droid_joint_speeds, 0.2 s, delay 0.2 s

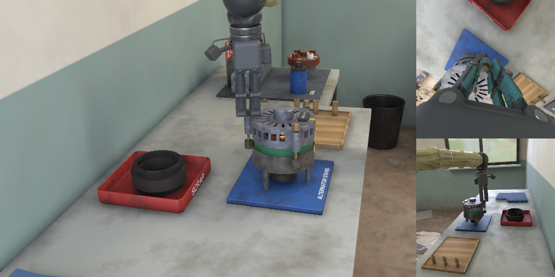R joints 121 33 65 88 116 85 50, 815 -149 942, 0 -1 -100, -4 -100 1, 20. Torso joints 432. Camera 893 836 1318, 1 -91 -41, -100 2 -6

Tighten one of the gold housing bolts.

[-0.13, 0.04, 0.20, 0.01, -0.13, 0.11, -1.95, 0.82, 0.000]
